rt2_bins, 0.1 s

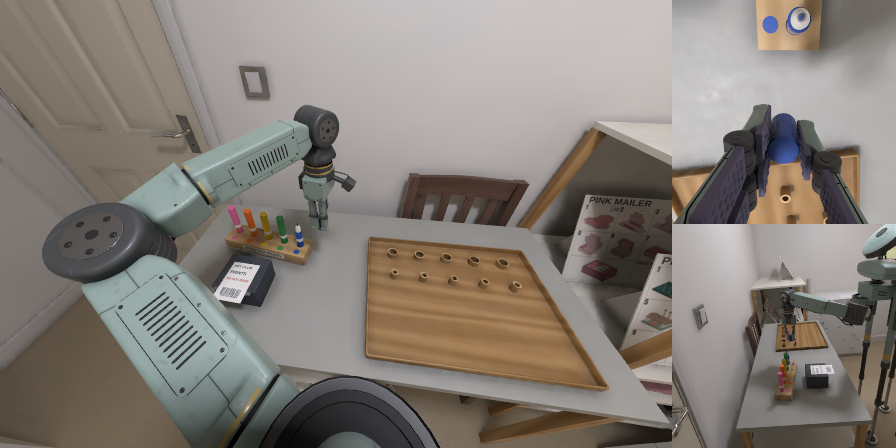R 687 108 181, 0 -1 -100, 99 -16 0, 20. Base. Camera 239 11 580, 73 10 -67, 13 -99 0

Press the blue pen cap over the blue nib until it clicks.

0 133 145 130 128 128 128 233 128 128 128
